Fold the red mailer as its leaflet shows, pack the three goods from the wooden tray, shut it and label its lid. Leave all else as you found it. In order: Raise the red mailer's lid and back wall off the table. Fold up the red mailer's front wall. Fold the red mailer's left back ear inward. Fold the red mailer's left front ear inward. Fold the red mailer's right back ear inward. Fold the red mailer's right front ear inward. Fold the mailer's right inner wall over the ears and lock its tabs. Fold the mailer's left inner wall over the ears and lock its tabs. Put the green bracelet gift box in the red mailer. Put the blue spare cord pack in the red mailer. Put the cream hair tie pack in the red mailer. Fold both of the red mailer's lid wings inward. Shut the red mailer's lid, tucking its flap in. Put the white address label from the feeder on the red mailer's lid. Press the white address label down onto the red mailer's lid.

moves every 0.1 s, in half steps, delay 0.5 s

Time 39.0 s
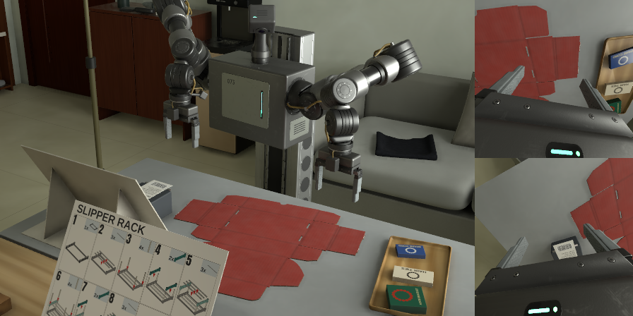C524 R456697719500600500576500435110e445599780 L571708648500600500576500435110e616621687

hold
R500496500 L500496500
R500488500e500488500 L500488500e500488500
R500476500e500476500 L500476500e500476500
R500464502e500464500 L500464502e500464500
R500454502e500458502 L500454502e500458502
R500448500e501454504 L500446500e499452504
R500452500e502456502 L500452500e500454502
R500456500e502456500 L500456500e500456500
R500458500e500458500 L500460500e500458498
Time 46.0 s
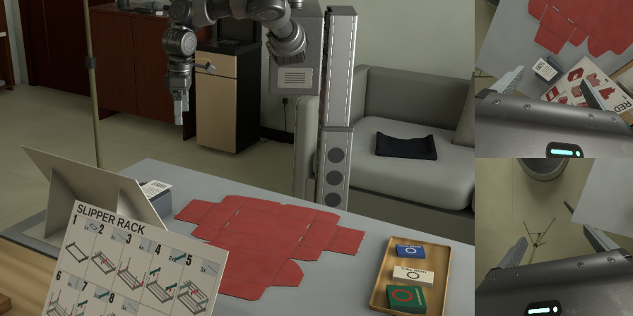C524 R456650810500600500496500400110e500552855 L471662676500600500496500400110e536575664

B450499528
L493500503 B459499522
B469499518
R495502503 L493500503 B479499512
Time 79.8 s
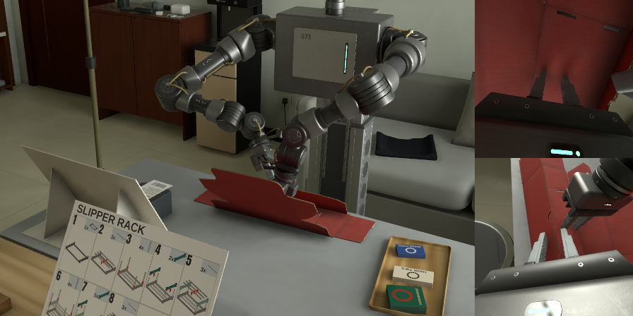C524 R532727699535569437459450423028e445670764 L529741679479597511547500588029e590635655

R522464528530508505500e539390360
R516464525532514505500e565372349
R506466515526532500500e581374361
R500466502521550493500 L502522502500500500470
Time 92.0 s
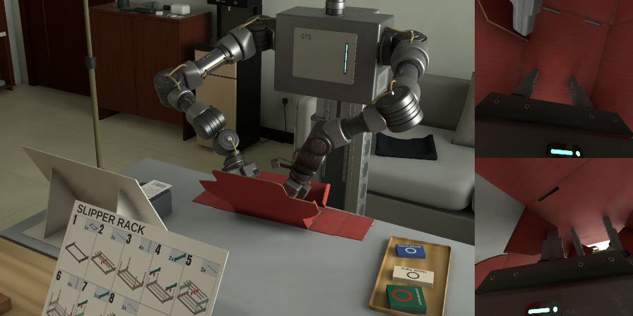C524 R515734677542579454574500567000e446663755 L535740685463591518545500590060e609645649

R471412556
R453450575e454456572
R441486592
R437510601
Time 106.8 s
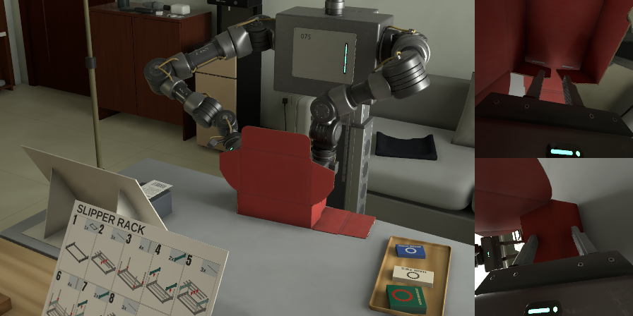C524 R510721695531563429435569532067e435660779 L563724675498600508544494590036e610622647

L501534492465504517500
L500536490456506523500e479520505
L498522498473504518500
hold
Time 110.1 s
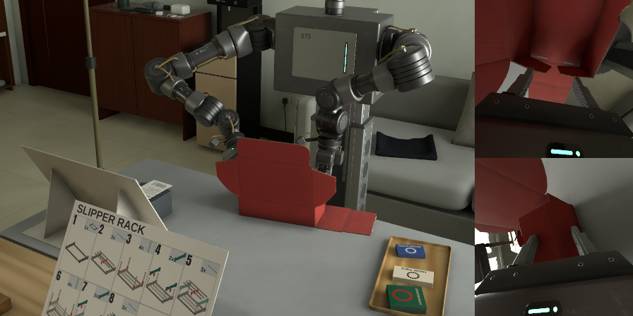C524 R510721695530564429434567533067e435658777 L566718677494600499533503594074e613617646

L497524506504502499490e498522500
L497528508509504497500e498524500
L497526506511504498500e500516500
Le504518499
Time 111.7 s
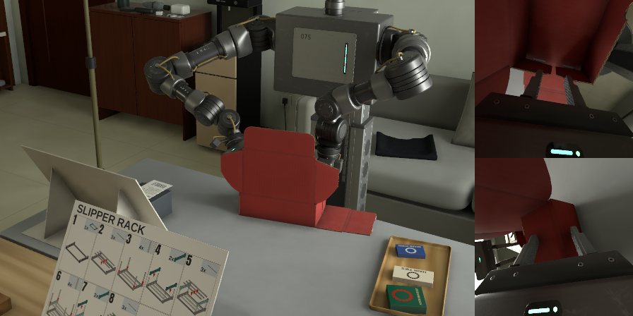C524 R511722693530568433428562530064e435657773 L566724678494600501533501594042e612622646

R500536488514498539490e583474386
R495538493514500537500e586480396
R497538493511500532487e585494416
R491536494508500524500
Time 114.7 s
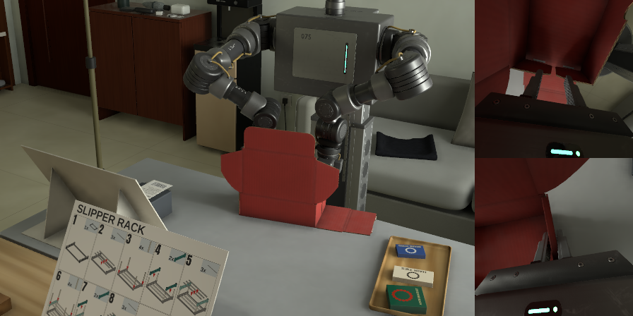C524 R507734692474585455406488531014e474640718 L565724678494600501533501594043e612622646

R495522495
R493528495497502506497
R493532495
R491536494
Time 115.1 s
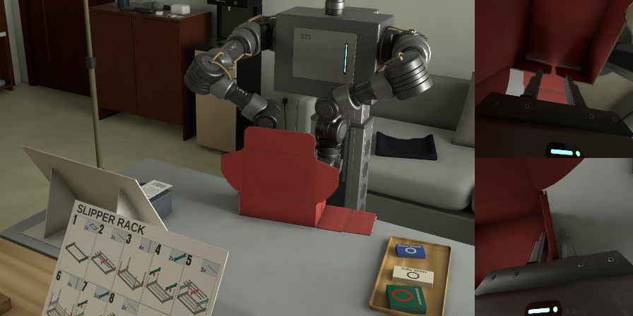C524 R506736692472586457406485531024e475640717 L565724678494600501533501594042e612622646

R491536494
R491536494495504505500
hold
R489532492
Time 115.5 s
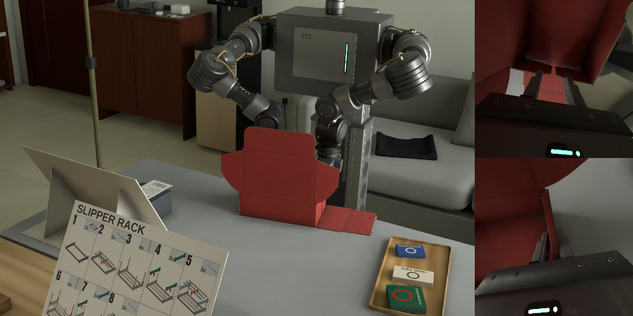C524 R507737692472587459406484530018e477638716 L565724678493600501533501594042e611622646

hold
hold
L498502500503500496497
L492478501503500496460
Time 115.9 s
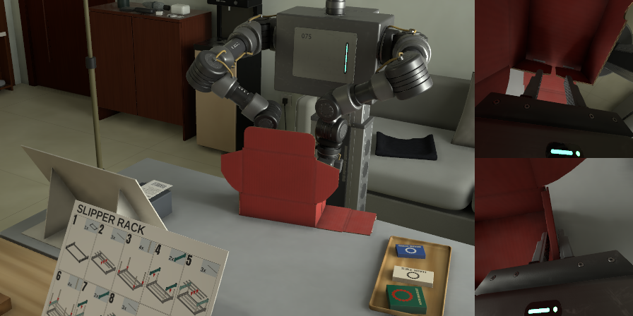C524 R507737693473588460406484530018e477638716 L565724678493600501533501594042e611622646

L483448493502500498461
L479426478
L471430439
L461444401
L458470384e508470503
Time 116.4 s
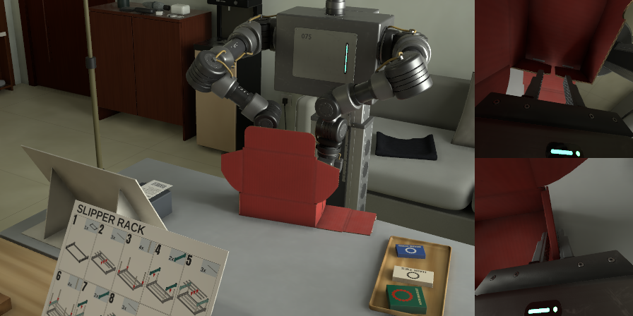C524 R507737693473588461406484530018e476638716 L566723679494600502533500594033e611622646

L462492395
L475502431
L491504480
L513500547
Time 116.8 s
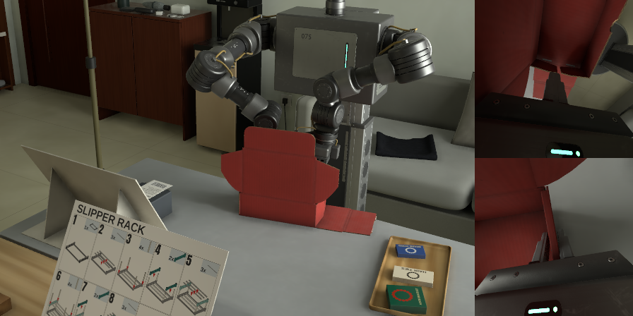C524 R507737693473588461406484530018e476638716 L560708668495600502533500594000e614610647

R491530490489504506506 L536498593500496500500
R493530491486504498500 L562510593500484498500
R496530489484504489500e467542529 L584526566502472498500
R496526489482504487500e451546539 L598536544502462498500
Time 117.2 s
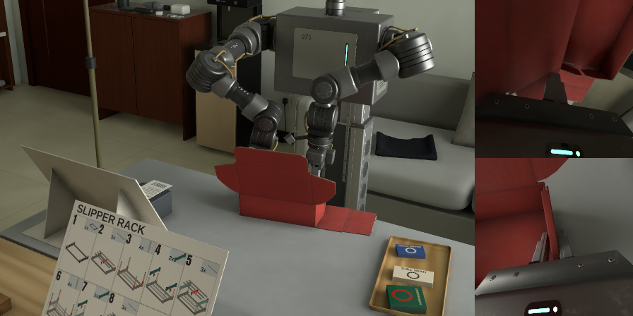C524 R507737693473588461406484530018e476638716 L555706654495600502533500594000e613609647

R498522488482504487496e453542539 L602538531502454498500
R500522486481502493500e473538526 L604538509503438496500
R501522484482502497500 L606538485503424496500
R500522486 L606538469503416496500e606524499
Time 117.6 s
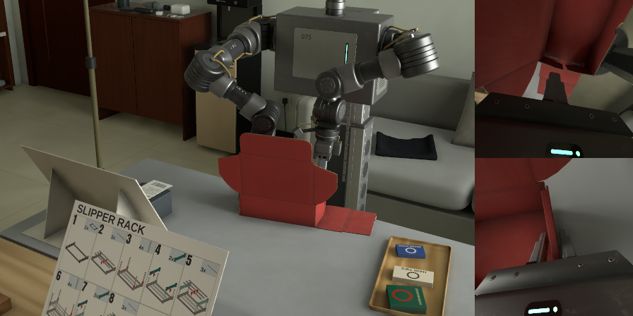C524 R507738693476589461405488530024e475638717 L565707670495600501526501597000e616609647

L605540464503416496500
L593542464503414496500
L578550466503412494500e595550515
L541562472503414494500e547560510
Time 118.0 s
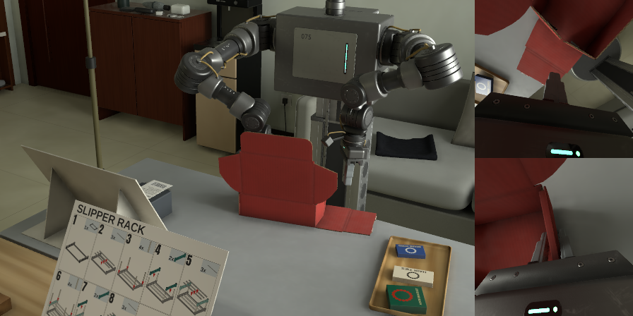C524 R508737692485589458405499532020e466642724 L589715675495600500482499598000e635616644

L501568480503424496500
L484554487500446498500
L485532492500468498500
L493514495
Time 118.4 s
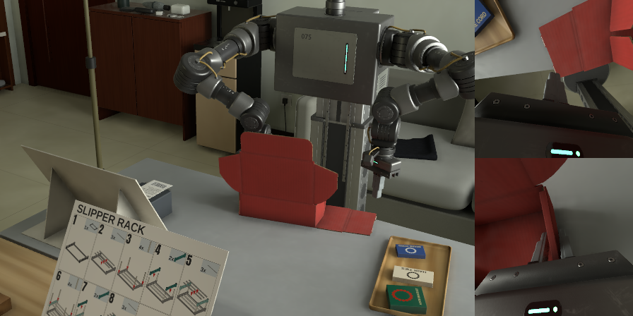C524 R509737692485589457405499532020e465642724 L607722669497600500433498574000e652620645

L496506497500496500500
hold
hold
hold
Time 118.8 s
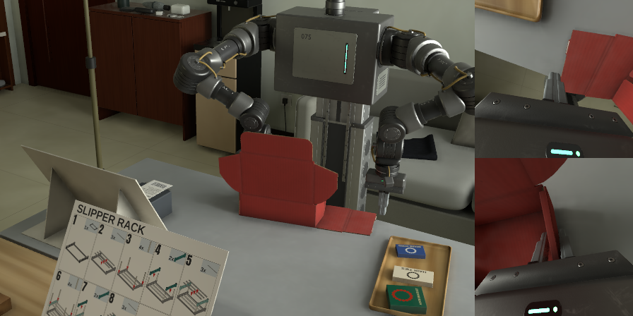C524 R509737692485589457405499532020e465642724 L609734666500600500406500534000e656632646

hold
L497502495
L495504493
hold
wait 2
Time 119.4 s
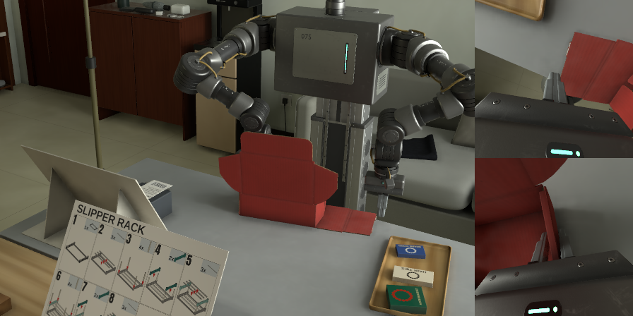C524 R509737692485589457405499532020e465642724 L609734666500600500405500532000e656633646

L499522496
L497542495
L494544497
L490530498
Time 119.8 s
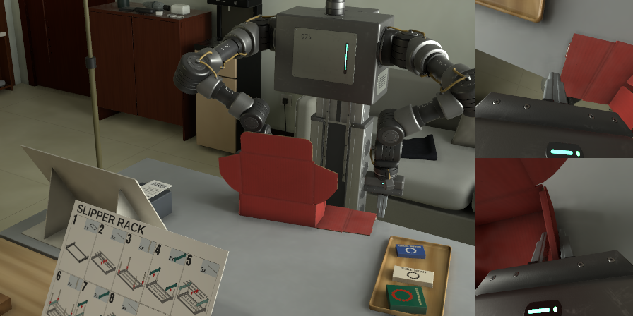C524 R509737692485589457405499532020e465642724 L608735665500600500405500532000e656633646

L481516503
L479508505
L481506503
hold
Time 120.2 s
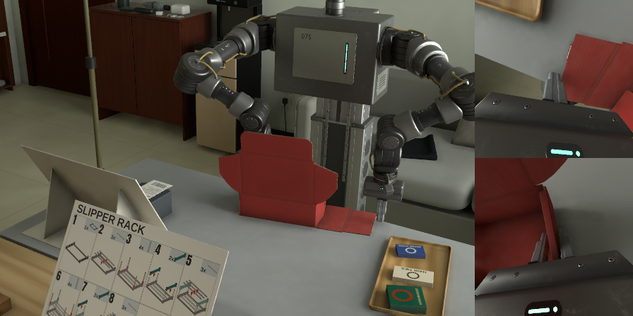C524 R509737692485589457405499532020e465642724 L608740665500600500405500532000e656636646

L486502502
L486498502503500505500
L486490502504500511500
L486480502507500517500
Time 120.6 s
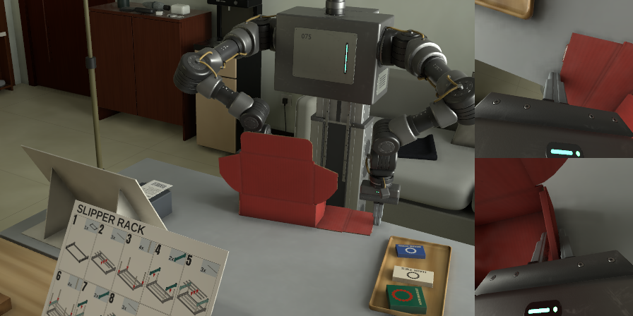C524 R509737692485589457405499532020e465642724 L606742666500600500405501533000e652638645

L484472501507500521500
L481468503509500522500
L477468504508500524500
L475472504508500524500
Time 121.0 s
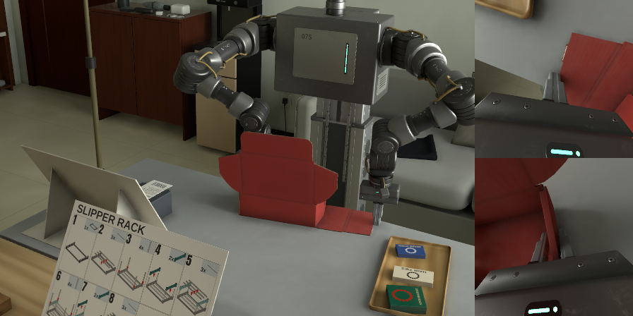C524 R509737692485589457405500531020e465642724 L606742666500600500405500532000e652638645

L473474506509500522500
L473482506507500517500
L490512500501500496500e481502493
L511544492492500474500e431506477
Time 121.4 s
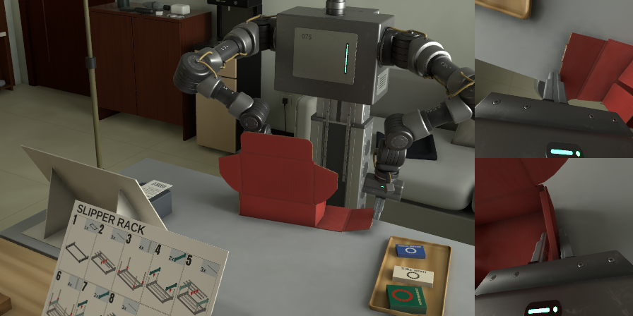C524 R509737692485589457405500531020e465642724 L605736666488599504406487532000e662636647

L520560489490500464500e409518473
L516556490489500468500e414524480
L501534496493500481500
L488510500499500496500
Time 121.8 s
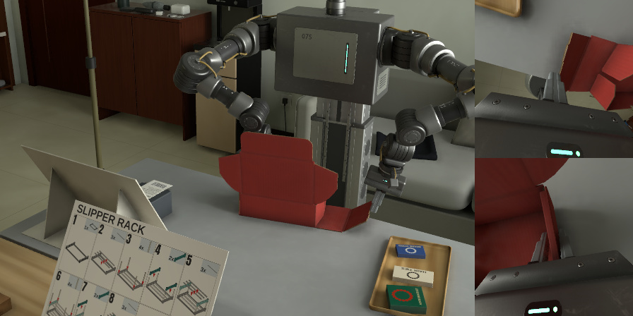C524 R509737692485589457405500531020e465642724 L602731667476597508408475531000e671634650

L484490499502500514500
L484480497503500533500
L481470495501496557500
L475466494498492575500
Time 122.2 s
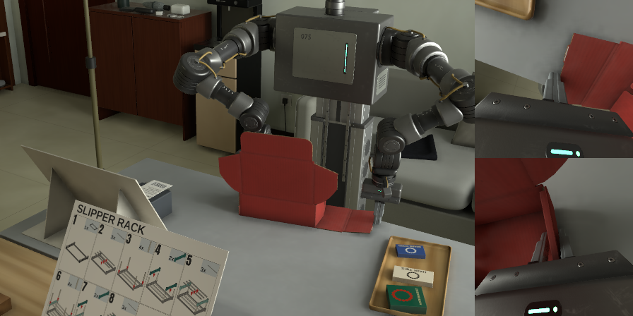C524 R509737692485589457405500532020e465642724 L606742666499600501405499532000e656637646

L468468495494486584500
L464470500494484584512
L454468507496480576500
L449466512497480566536
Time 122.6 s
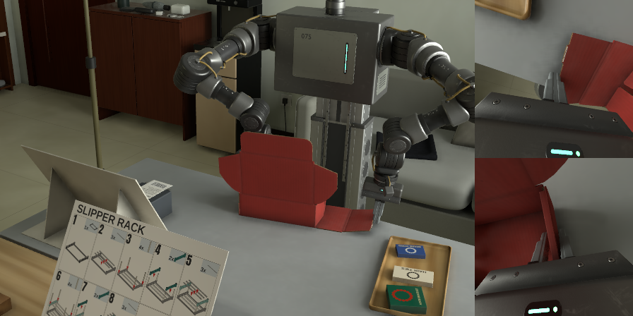C524 R509737692485589457405499532020e465642724 L605739666486599501406486532000e660638647

L450466510499478559500e509546522
L450468508500480551540
L450476506500482538529
L457480505499486528500
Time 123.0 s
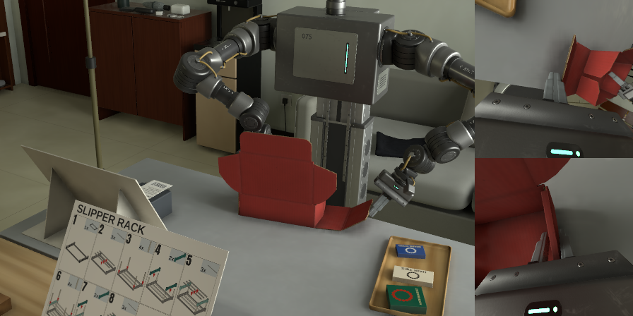C524 R509737692485589457405500531020e465642724 L599733666435576495425438525000e694643665

L467488503501490518500
L480494501500494510500
hold
L494502497
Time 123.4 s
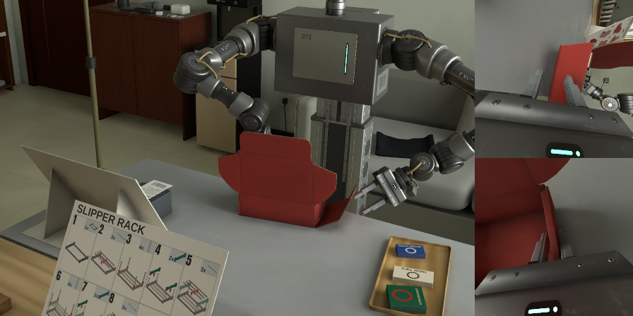C524 R508737692485589457405499532020e465642724 L589725669412544481453413516057e697655672

hold
hold
L464496498505504509506
L433488499510508516500
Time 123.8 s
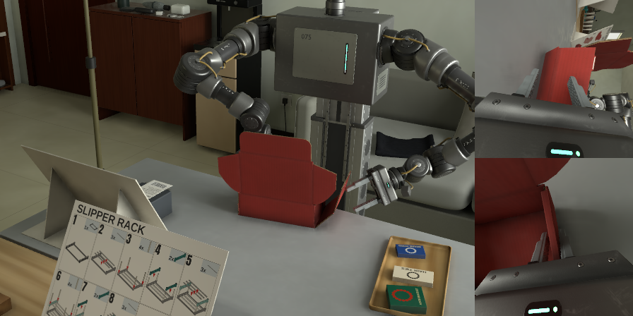C524 R508737692485589457405499532020e465642724 L585723670410536477460409514058e695659672

L422486504508506515500
L430488507504502511500
L442492511503500509500
L450496510e460522485
L461500506498500489500e465504480
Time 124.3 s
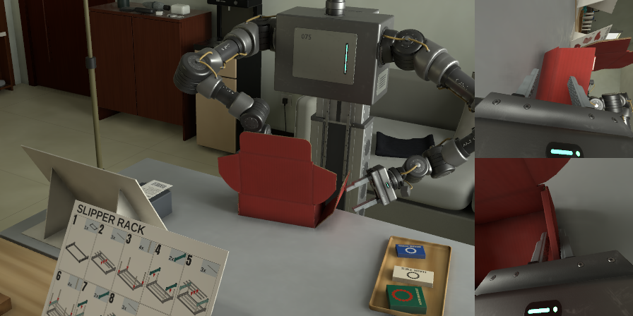C524 R508737692485589457405499532020e465642724 L583723670409534478462408514058e694661671

L469502503492500474500
L478504500489500466500
L482506501488500464503
L484506499488500464500
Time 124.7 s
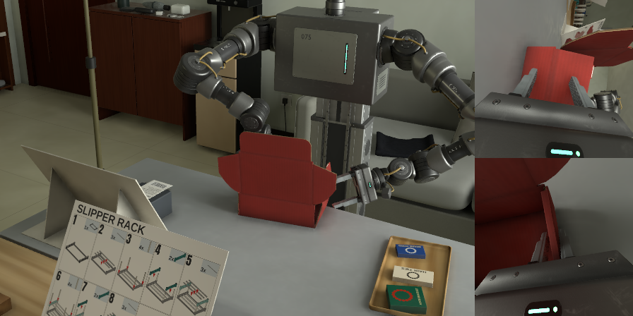C524 R508737692485589457405499532020e465642724 L569720672405526482472405511064e684668668

L484506499488502464500
L484508499486502461500
L484512499486500459500
L486516500488500462500
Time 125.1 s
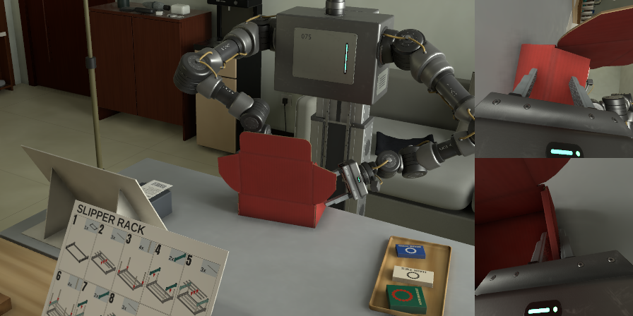C524 R508737692485589457405499532020e465642724 L563720673410538480459410515064e678667664

L488518500488500462497e380430442
L490520498488500464500
L492520497488500464496
L495524495488500464500e290402482
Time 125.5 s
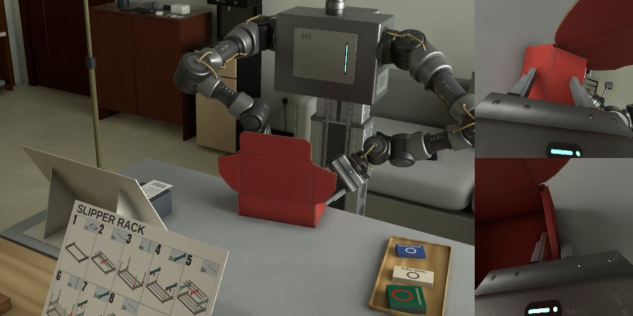C524 R508737692485589457405499532020e465642724 L560720674422557476438425524067e670663658

L493528491488500462496e289426512
L494532489486498461500e304456535
L494536487486498461490e333474552
L498538488486498461500e370494554
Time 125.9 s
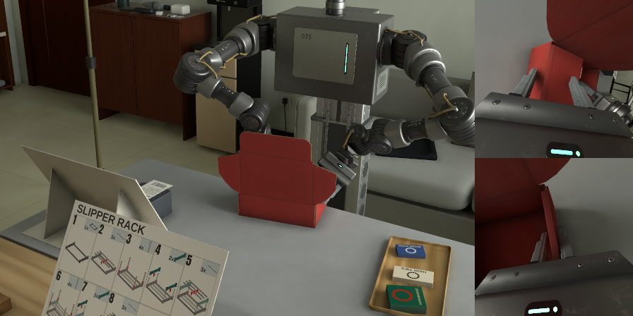C524 R508737692485589457405499532020e465642724 L558723675438572470422445530064e648651647

L497540491487498466487e401510549
L504542490490500472500e437518536
L501536492495500483490e466520523
L510526489498500489478
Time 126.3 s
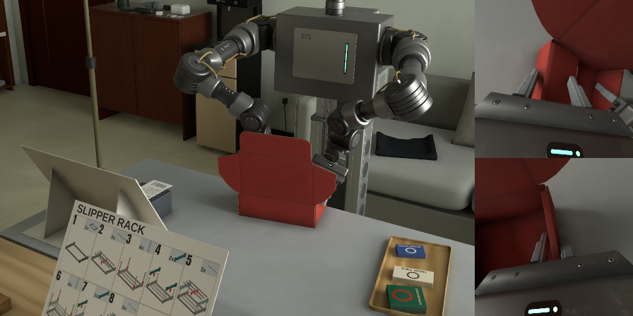C524 R508737692485589457405499532020e465642724 L558728674460583462410473534052e600634650

L514518490499498494490
L516516490501500494490
L514516490499500492490e491498505
L514516490498500488490e478492513
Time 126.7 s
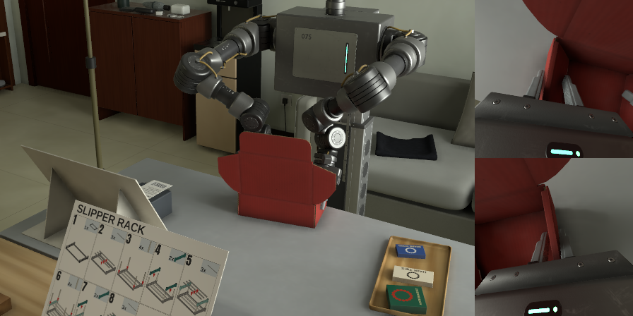C524 R508737692485589457405499532020e465642724 L559732673478586454407495535036e586635658

L514516490498498486490e472492520
R498524488 L516518488497498481500e473498518
L518518487494498477500e464502524
L522520487492500472500
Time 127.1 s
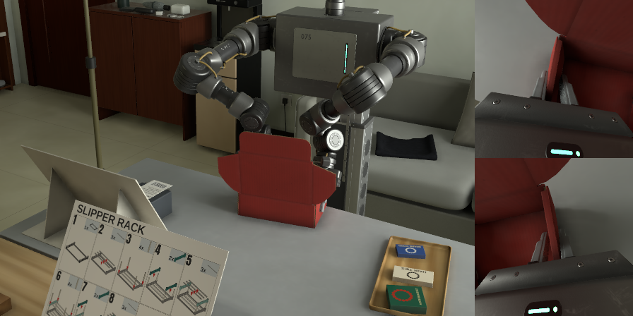C524 R508737692485589457405499532020e465642724 L560734672481586453406499535023e585635658

L525522486491498466500
L525522486491496468500
L525524486494496473500
R498524489 L522524487
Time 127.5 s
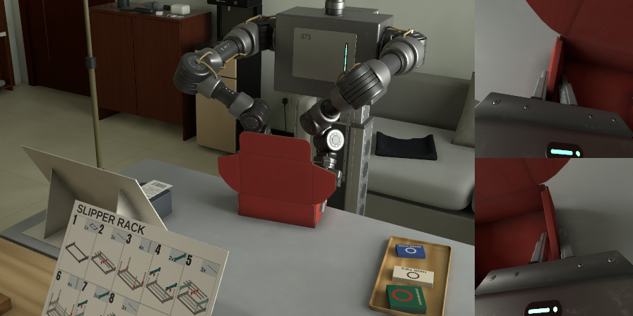C524 R508737692485589457405499532020e466642724 L560734672483586452406501535022e582632660

hold
hold
L503522494505496497514
L484520501510496516500
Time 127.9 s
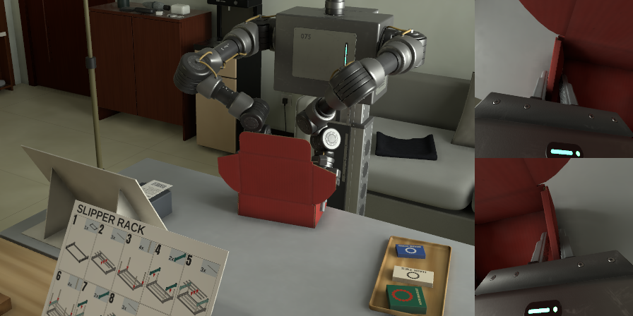C524 R508737692485589457405499532020e466642724 L561733672487585450407507536023e579632662

L479518503510496516500
L488512498504498503495
L505506493
L518506489499498494465
